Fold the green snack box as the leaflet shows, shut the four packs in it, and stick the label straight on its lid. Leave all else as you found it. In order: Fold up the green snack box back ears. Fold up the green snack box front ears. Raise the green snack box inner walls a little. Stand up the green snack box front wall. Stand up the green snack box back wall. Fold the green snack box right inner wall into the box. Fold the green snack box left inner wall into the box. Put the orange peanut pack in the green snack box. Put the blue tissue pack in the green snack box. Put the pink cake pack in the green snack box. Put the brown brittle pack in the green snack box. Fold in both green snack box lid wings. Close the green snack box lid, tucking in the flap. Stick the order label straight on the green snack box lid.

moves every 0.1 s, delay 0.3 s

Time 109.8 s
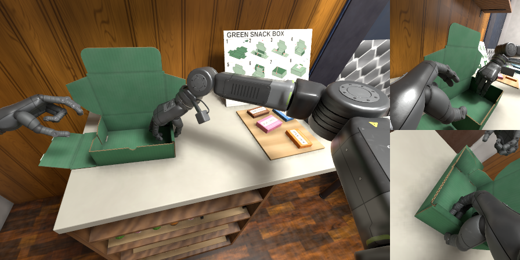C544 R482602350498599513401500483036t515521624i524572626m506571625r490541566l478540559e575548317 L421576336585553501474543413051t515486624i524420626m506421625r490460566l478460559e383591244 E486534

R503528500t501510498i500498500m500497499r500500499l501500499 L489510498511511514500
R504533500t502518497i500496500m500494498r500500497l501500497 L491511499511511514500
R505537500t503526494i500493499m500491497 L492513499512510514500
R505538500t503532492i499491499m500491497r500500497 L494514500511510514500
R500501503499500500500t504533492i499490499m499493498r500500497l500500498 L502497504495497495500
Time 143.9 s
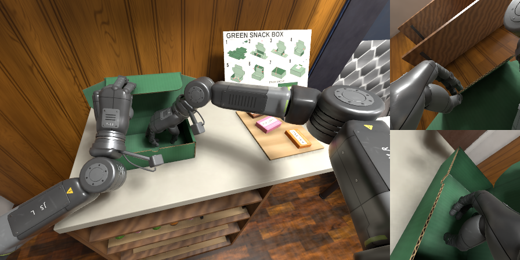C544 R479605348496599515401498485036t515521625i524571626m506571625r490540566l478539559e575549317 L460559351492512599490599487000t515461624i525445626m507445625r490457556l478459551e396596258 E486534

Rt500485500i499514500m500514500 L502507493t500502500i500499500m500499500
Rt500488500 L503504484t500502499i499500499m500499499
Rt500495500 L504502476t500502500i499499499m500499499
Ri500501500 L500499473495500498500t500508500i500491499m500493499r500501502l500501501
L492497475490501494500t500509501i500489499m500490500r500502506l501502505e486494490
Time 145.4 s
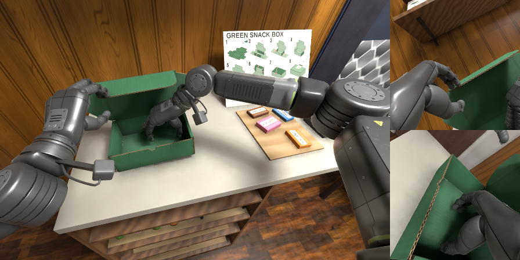C544 R480595347497599514401499485071t515504625i523589626m506589625r490540566l478539559e576546317 L449559332510553584513583446030t515474624i523430625m506428625r490461565l479461559e382586247 E486534

R554489502501499500500t500500499 L481496491483503488500i500499500m500505500e483474480
R561497502501499500500 L482496491483504488500m500501500
R562499502501498500500 L482495491483504488500m500499500
R560500502e541508477 L481496491482504488500
R560501502500498500500e537505476 L481497491482504488500
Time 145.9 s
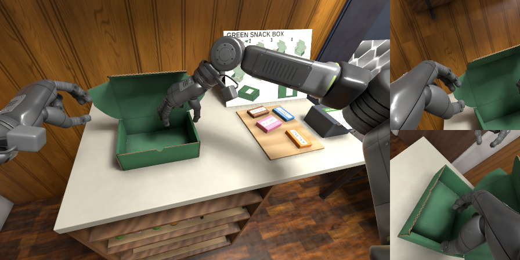C544 R493581348497599515401499485071t515504625i523589626m506589625r490540566l478539559e587539312 L441558328525569567523563426025t515474624i524433626m506434625r490460566l479461560e374574239 E486534

R561501503 L481497491482504488500
R560502504501498500500 L482498490483504488500
R560503505 L481497491483504489500
R560504505 L480497491483504488500
R561503505500499499500 L481497491482504488500
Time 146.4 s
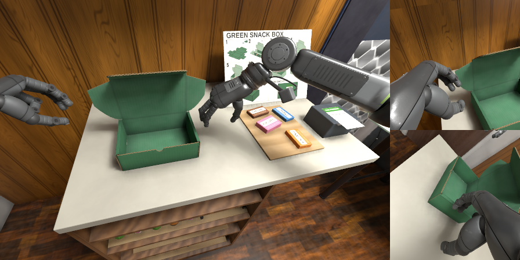C544 R522582349496599516402499482070t515504624i523589626m506589625r490540566l478539559e607543301 L432557323544579543528534410026t515474624i524432626m506433626r490460566l479461560e368565230 E486534

R560503505500498499500e519503478 L485498492486503490500
R560503505 L491498494492502494500
R560503505501499500500
R560503505501499500500 L500499499499500500500
R561503505
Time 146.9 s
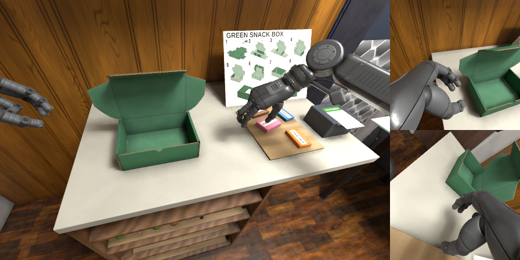C544 R554584352496598517402499479070t515504624i523589626m506589625r490540566l478539559e619547289 L423556318562577517525502403026t515474624i524432626m506433626r490460566l479461560e367562227 E486534

R559503505501499499500
R557507504501499499500
R553513504e502501498
R543521503500499500500e501500498
R523528502e500502499
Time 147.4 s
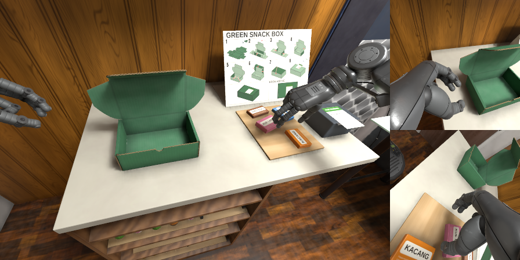C544 R582586355495598519403499478070t515504624i523589626m506589625r490540566l478539559e624549282 L423556318562577516525500403026t515474624i524432626m506433626r490460566l479461560e367562228 E486534

R508526500e500506501
R500515500 L499499499
hold
hold
hold
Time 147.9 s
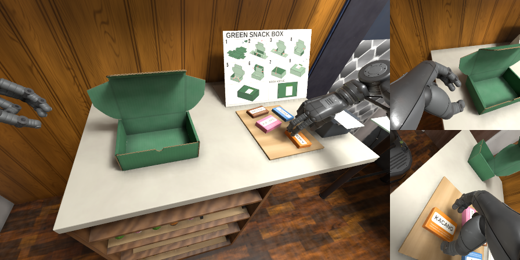C544 R597597356494598518403499476070t515504624i523589626m506589625r490540566l478539559e624551281 L423556318562577516525500403026t515474624i524432626m506433626r490460566l479461560e367562228 E486534

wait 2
R499498499 L499499498
R498497499 L498500498
hold
R498498499
hold
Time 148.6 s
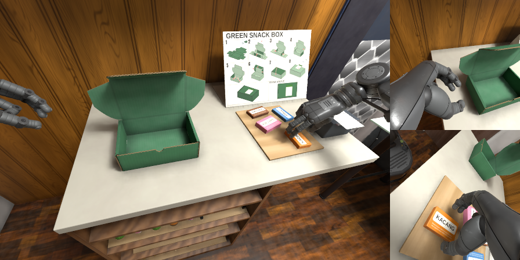C544 R596597357495598519403499476070t515504624i523589626m506589625r490540566l478539559e625551281 L423556318562577516525500403026t515474624i524432626m506433626r490460566l479461560e367562227 E486534

hold
R501506498500499499500t500503501m500498500
R501512498t500506501i500497500m500495500
R501517498t500506500
R500516499t500503500i500497500m500495500
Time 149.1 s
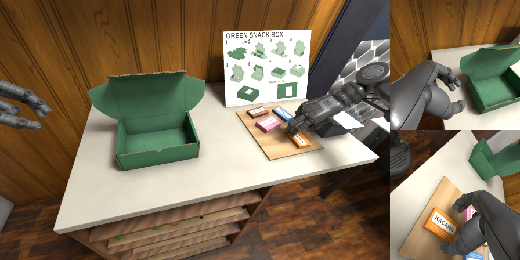C544 R596597357495598519403499476070t515504624i523589626m506589625r490540566l478539559e625551281 L422556318562577516525500403026t515474624i524432626m506433626r490460566l479461560e367562227 E486534

R500510499t500503500i500497500m500495500
R500504499t500504500i500496500m500495500
Rm500495500
Rt500503500i500496500m500495500
Rt500504500i500496500m500495500 L499499499
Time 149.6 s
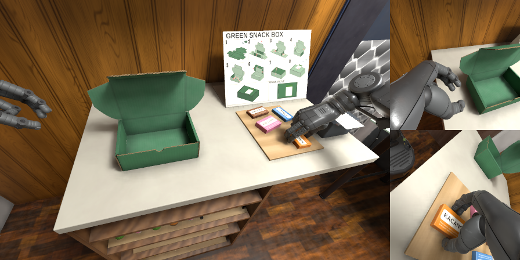C544 R596604356495598518403500476058t515511625i523585626m506582625r490540566l478539559e624553281 L422556318562577516525500403026t515474624i524432626m506433626r490460566l479461560e367562227 E486534

Ri500496500m500495500
Rt500499500i500495500m500500499
Ri500495500
Ri500495500
Ri500494500
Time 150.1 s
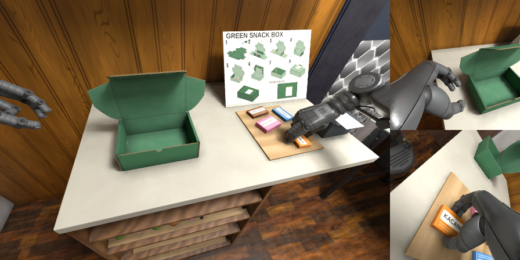C544 R596604356495598518403500476050t515515625i523580626m506577626r490540566l478539559e624553281 L422556318562577516525500403026t515474624i524432626m506433626r490460566l479461560e367562227 E486534

Ri500499500m500501501
Rt500507499i500497499m500498500
Rt501513499i500495499m500495500r500501498l500500498
Rt501516498i500493499m500493499r500500497l501500497
Ri499492499
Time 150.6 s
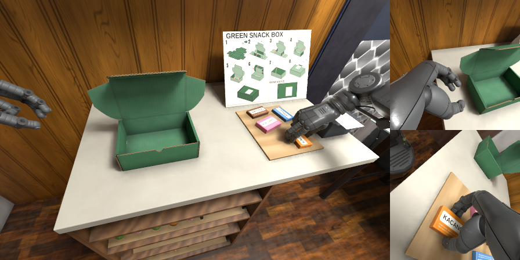C544 R597604356495598518403500476050t515512625i523575626m506578625r490540566l478539559e625553281 L422556318562577516525500403026t515474624i524432626m506433626r490460566l479461560e367562227 E486534

Rt501515498i499490498m500493498r500500497l501501498
R500496499r500500497l501501498
R500483499l500500498
R498467499r500500497l500500498
R489455498501504500500
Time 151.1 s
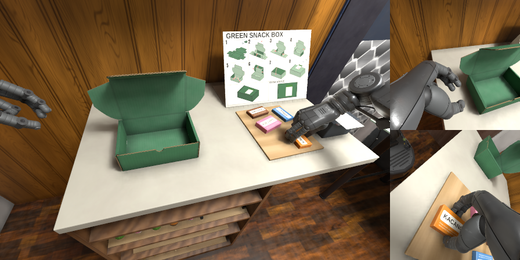C544 R597604356495598518403500476045t515516624i524575626m506576625r490540562l479540556e624553281 L422556318562577516525500403026t515474624i524432626m506433626r490460566l479461560e367562227 E486534

R477454497500509500500i499491499r500501497l500501498
R464465496500515500500
R455480495500519500500
R450491494500521500500r499501499l500501498
R449495494500521500500e504496494
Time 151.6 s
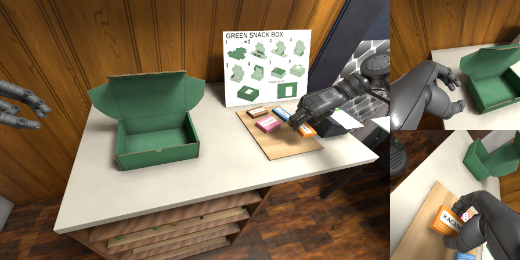C544 R591588356497598519401500483045t515515625i524575625m506575625r491540558l479541553e625550280 L422556318562577516525500403026t515474624i524432626m506433626r490460566l479461560e367562227 E486534

R449496494500521501500
R450495494500521501500r500502499
R449495494500522501500
R449495494501522500500
R449496494501522501500
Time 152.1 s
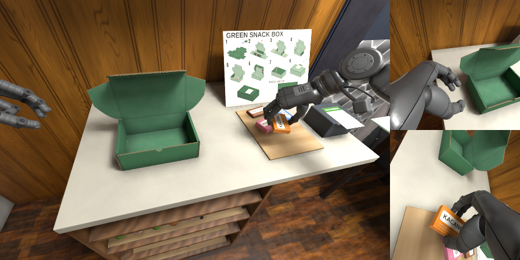C544 R568584354504598519401501517045t515515625i524575626m506575625r490541557l478542551e627549277 L422556318562577516525500403026t515474624i524432626m506433626r490460566l479461560e367562227 E486534

R449496494500521501500
R449496494500521501500e478487528
R449495494500522500500e474483531
R449495494500522500500
R448497495500522501500
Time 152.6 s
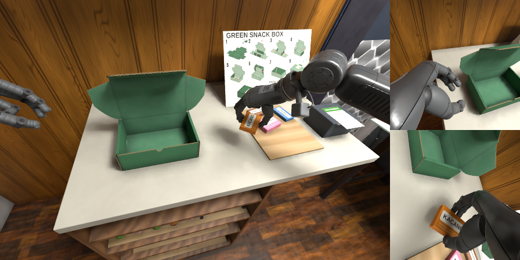C544 R544583352510598517413500550045t515515625i524575626m506575625r490543556l478542551e623547284 L422556318562577516525500403026t515474624i524432626m506433626r490460566l479461560e367562227 E486534

R447497496500521501500
R446497496500522501500
R444498496500522500500
R443498496501522500500e435485532
R443499496501521500500e431484526
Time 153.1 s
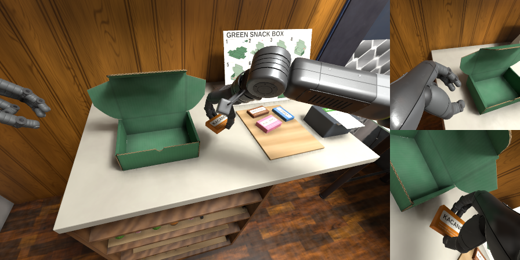C544 R522582349515598513433500574045t515515625i524575626m506575625r490543556l478542551e607539300 L422556318562577516525500403026t515474624i524432626m506433626r490460566l479461560e367562227 E486534

R445502497501521501500e428487520
R454513497500517501500
R466527498500513500500
R482538499500507500500t502516498
R494541499
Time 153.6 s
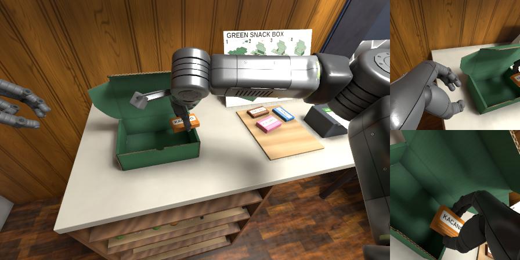C544 R493582348518598507466500594045t515515625i524575626m506575625r490543556l478542551e576532315 L423556318562577516525500403026t515474624i524432626m506433626r490460566l479461560e368562227 E486534

R501536499 L502498499
R502528499
R501521499e498508501
R501516499e498506501
R501508499
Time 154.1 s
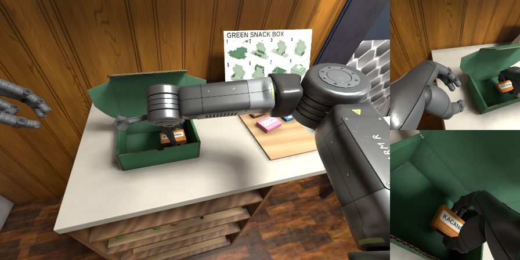C544 R486598347519598505475500597045t516515625i524575626m506575625r490543556l478542551e563540318 L423556318562577516525500403026t515474624i524432626m506433626r490460566l479461560e368562227 E486534

hold
hold
hold
hold
hold
R502500500
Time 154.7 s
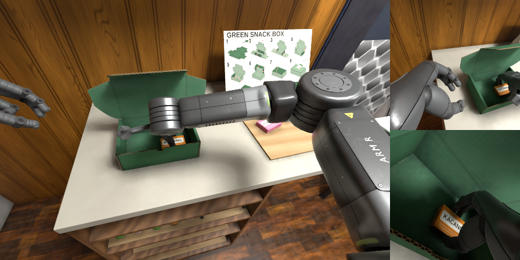C544 R486605347519598505474500597045t516515625i524575626m506575625r490543556l478542551e562543319 L423556317562576516525500403026t515474624i524432626m506433626r490460566l479461560e368562227 E486534

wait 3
Rt501508499i500495499m500497499
Rt501500500i500499500m500499500
Rt500499500i500501500m500501500
Rt500499500i500502500m500502500
Rt500499500i500503500m500503500
Rt500498500i500504500m500503500
Rt500492500i500512500m500508500r500499504l500499503
Ri500514500m500508500
Rt500496499i500514499r500498507l501498506
R502499500m500503500r500500504l500499503
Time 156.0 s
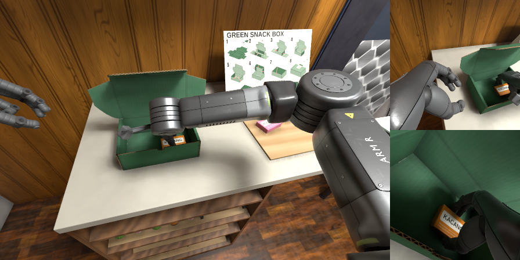C544 R486605348519598505474500597051t516512625i524577625m507578625r490543556l478542551e563543319 L423556318562576516525500403026t515474624i524432626m506433626r490460566l479461560e368562227 E486534

R502491500t500501500r500501503
R501476499i500497500r500500502l500500502
R501462499i500495501
R501454499i500495501
R508453500500503501500r500499501l500500502e505477495
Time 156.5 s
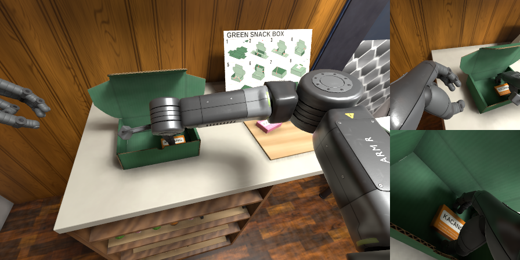C544 R487605348519598505474500597068t516507624i524592625m507586625r490541563l478540556e563543319 L423556318562576516525500403026t515474624i524432626m506433626r490460566l479461560e368562227 E486534

R519458501500508501500r500499501e512478494
R532470501501513502500r500499501e520483493
R541483502501517502500r500500501l501499501
R546494502501519503500
R548499502501521503500
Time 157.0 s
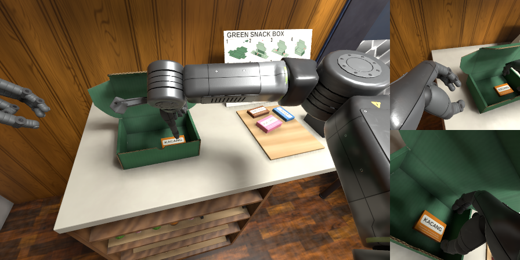C544 R489585348518598505478500598066t515507624i524587626m507587625r490541565l478540559e566533317 L423556317562576516525500403026t515474624i524432626m506433626r490460566l479461560e368562227 E486534

R549499503501521503500
R549499505501520502500e529502491
R551500509501520502500e531502489
R552501513501520502500e531504488
R554501517501520502500e531505487
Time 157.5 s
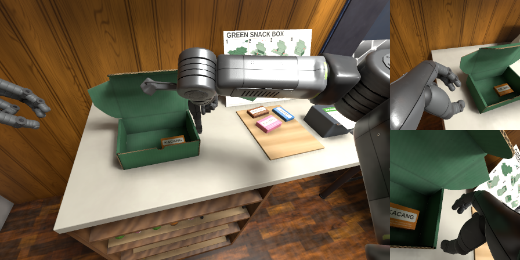C544 R507581349515599502506497600066t515507625i524587626m507587625r490540566l479539560e580532313 L423556318562576516525500403026t515474624i524432626m506433626r490460566l479461560e367562227 E486534

R554502522501519502500
R553503526501518502500
R552502528502517502500
R552503528502517502500
R552502528502516502500e515505491
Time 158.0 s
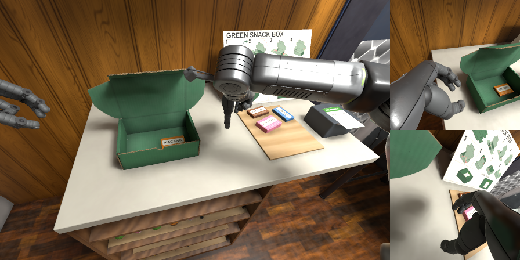C544 R532582355511599499539497592066t515507625i524587626m507587625r490540566l479539560e594534308 L422556318562577516525500403026t515474624i524432626m506433626r490460566l479461560e367562227 E486534

R552502528501516502500e512503492
R552502528501517502500e509503494
R551503527501517502500e505504497
R551504528502517502500
R551502528502516502500
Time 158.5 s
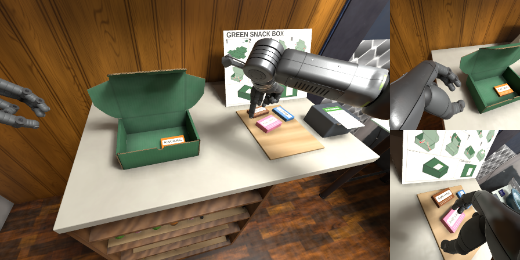C544 R559584370506600498565497576066t515507625i524587626m507587625r490540566l479539560e603538303 L422556318562577516525500403026t515474624i524432626m506433626r490460566l479461560e367562227 E486534

R551502528502516502500
R549506527502516502500
R545514524501515501500
R534522518501511501500e490507508
R518528509501506500500
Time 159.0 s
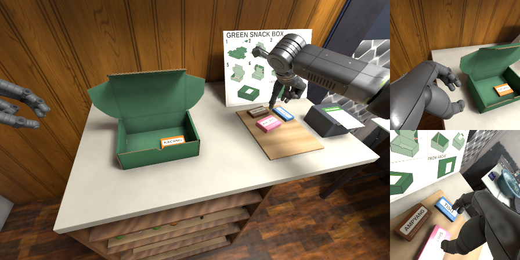C544 R583586383502600499583499555066t515507625i524587626m507587625r490540566l479539560e604540302 L422556318562577516525500403026t515474624i524432626m506433626r490460566l479461560e367562227 E486534

R505524502
hold
R499502499
hold
hold
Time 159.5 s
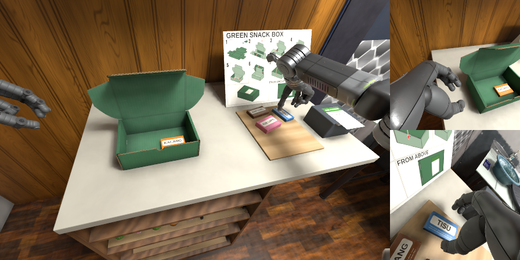C544 R597595391500600499591500541066t515507625i524587626m507587625r490540566l479539560e601545305 L422556318562577516525500403026t515474624i524432626m506433626r490460566l479461560e367562226 E486534

hold
hold
R499499499
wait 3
R499505500t500502500i500498500m500497500
R499512501t500505500i500496500m500495500
R499517501i500496500
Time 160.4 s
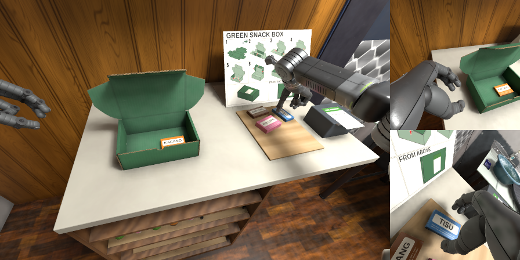C544 R596597391500600500591500542066t515507625i524587626m507587625r490540566l479539560e601545305 L422556318562577516525500403026t515474624i524432626m506433626r490460566l479461560e367562227 E486534

R500515500t499504500i500495500m500495500
R500510499t499504500i500495500m500495500
Rt500504500i500495500m500495500
Rt500504500i500495500m500495500
Rt500504500i500495500m500495500
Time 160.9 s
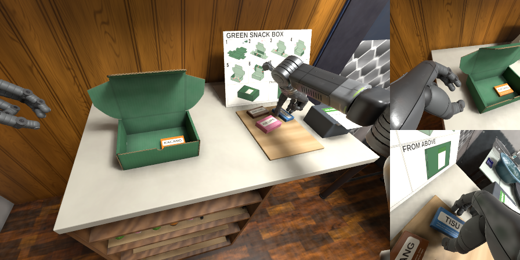C544 R596604391500600500591500542055t515512625i524582626m507581625r490540566l479539560e600548306 L422556318562577516525500403026t515474624i524432626m506433626r490460566l479461560e367562227 E486534

Rt500504500i500495500m500495500
Rt500504500i500494500m500495500
Rt500499500i500495500m500501500
Rt500503500i500499500m500499500
Rt501509499i500497499m500497499r500500499l500501498
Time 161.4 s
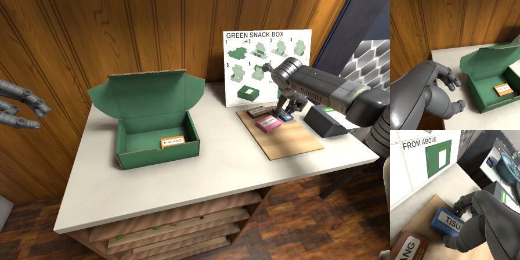C544 R596604392500600500591500542043t515516625i524574626m506574625r490540566l479539560e600548306 L422556318562577516525500403026t515474624i524432626m506433626r490460566l479461560e367562227 E486534

R500490499500499501500t501516497i499495498m500493498r500500497l501500497
R500475499t501516497i499493498
R495460496501497501500t501516497i499492499m499492498r500500497l501500497
R486452490501493500500t501514498r500500497
R472459483500488500500l500500497e510481490
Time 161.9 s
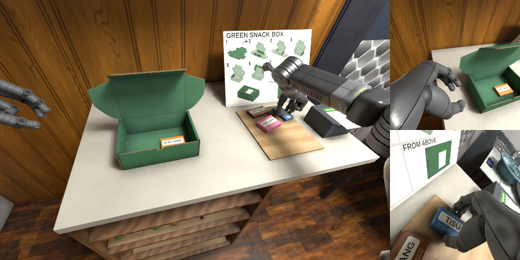C544 R596602391500600500591501542041t515518624i524573625m507573625r490540564l479539558e600548306 L422556318562577516525500403026t515474624i524432626m506433626r490460566l479461560e367562227 E486534

R458473476500483500500m500492498r500500497l500500498
R450488471500480500500
R446493469500479500500t501515497m500493498r500501497l500501498
R446495469500479500500
R445495469500479500500e501494498
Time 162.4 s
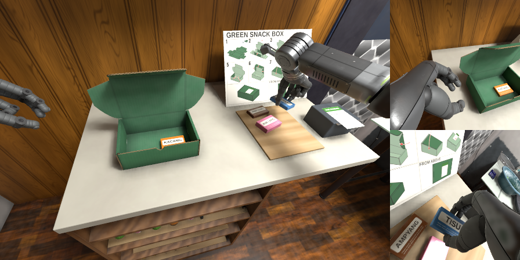C544 R587586386499600500584500554040t515518624i523573626m506572625r490540560l479539554e604540302 L422556317562577516525500403026t515474624i524432626m506433626r490460566l479461560e367562227 E486534

R445495469499479500500r499501498l500501499
R445495469499479501500
R446495469500479501500
R446496469500479501500r500501499l500501499
R446495469500479500500e486493509
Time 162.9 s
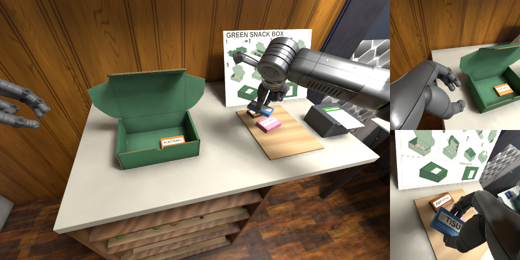C544 R558583370500600500557500582040t515518624i523573626m506572625r490541557l479541552e607539300 L422556318562577516525500403026t515474624i524432626m506433626r490460566l479461560e367562227 E486534

R445495470499480500500e483492511
R444495473500481500500e478490513
R443496476500482500500
R442497480500483500500
R441498484500485501500
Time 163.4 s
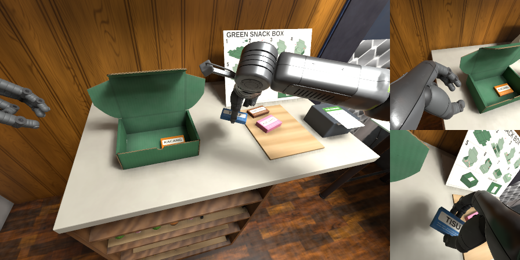C544 R535582358500600501530499595040t515518624i523573626m506572625r490542556l478542551e602536303 L422556317562577516525500403026t515474624i524432626m506433626r490460566l479461560e367562227 E486534

R440498487500486501500e459494517
R440498489500487501500e455493515
R439498490500487500500
R439499490500488500500
R439500490500488500500
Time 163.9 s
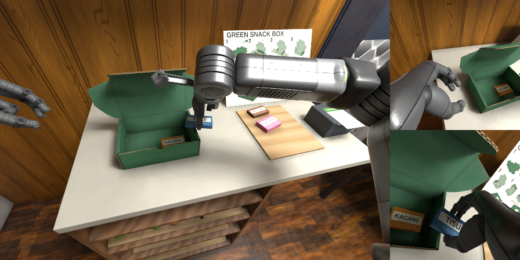C544 R504581348500600500501500600040t515518624i523573626m506572625r490542556l478542551e585534312 L423556318562577516525500403026t515474624i524432626m506433626r490460566l479461560e367562227 E486534

R440499491500488501500e453500506
R447506491500489501500e457503504
R458519493501491501500e465509503
R473532495501494501500
R488540498t500515497r500501500
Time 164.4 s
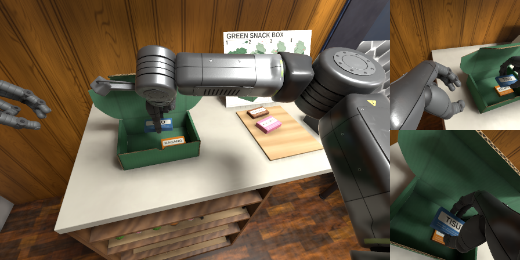C544 R474581344500600500480500598040t515518624i523573626m506572625r490542556l478542551e562533317 L423557318562577516525500403026t515474624i524432626m506433626r490460566l479461560e368562227 E486534

R498539499500499501500
R501534499
R501525499
R501519499e497509501
R501513499e498504500
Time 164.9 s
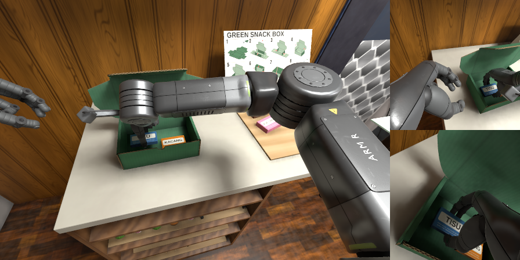C544 R464597342499600500473500596040t515518624i523572626m506572625r490543556l478542551e551540319 L423556317562577516525500403026t515474624i524432626m506433626r490460566l479461560e368562227 E486534

hold
hold
hold
hold
hold
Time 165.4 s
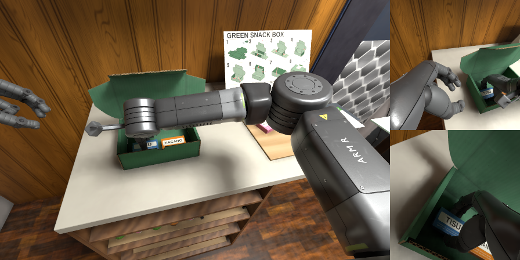C544 R464605342499600500473500596040t515518624i523572626m506572625r490543556l478542551e551545319 L423556318562576516525500403026t515474624i524432626m506433626r490460566l479461560e368562227 E486534

hold
R502498500
hold
R502498500
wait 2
Rt500508499i500496499m500496499
Rt501500500i500499500m500499500
Rt500499500i500501500m500501500
